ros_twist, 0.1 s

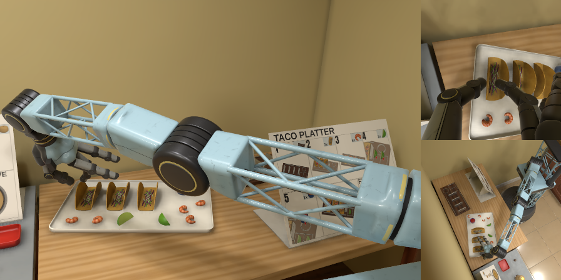R 834 612 942, 38 -30 -88, -21 -95 23, 17, tips 0 -21 176, 30 125 157, 0 19 178, -30 122 159. Camera -207 509 1461, 89 -26 -37, -27 -96 4

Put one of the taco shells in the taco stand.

twist: {linear: {x: -0.001, y: 0.001, z: -0.003}, angular: {x: 0.02, y: -0.05, z: 0.00}}
gripper: {position: 0.017}
thumb: {thumb_x: 0.000, thumb_y: 0.000, thumb_z: 0.000}
index: {index_x: 0.000, index_y: 0.000, index_z: 0.000}
middle: {middle_x: 0.000, middle_y: 0.000, middle_z: 0.000}
ring: {ring_x: 0.000, ring_y: 0.000, ring_z: 0.000}
